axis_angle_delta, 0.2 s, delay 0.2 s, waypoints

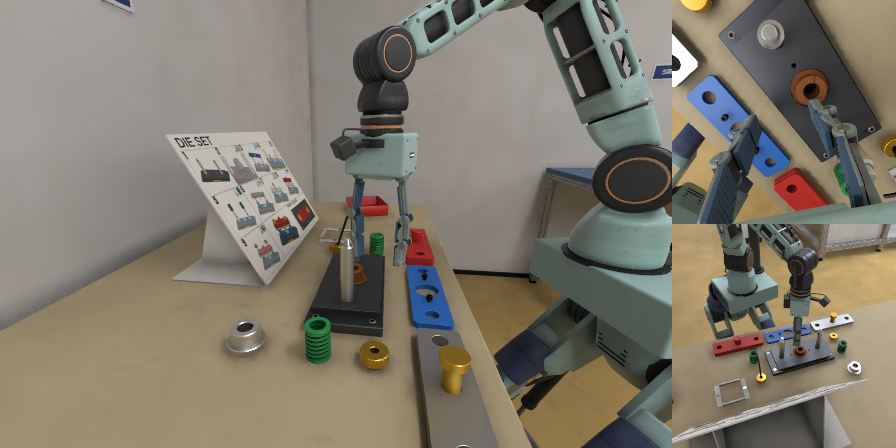R 464 9 82, 0 0 -100, 81 -58 0, 61. Base. Camera 565 467 272, -7 -95 -30, -100 7 -1

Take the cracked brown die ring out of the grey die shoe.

position: 4.1 -1.0 0.6; rotation: 0.03 -0.03 -1.00 8.3
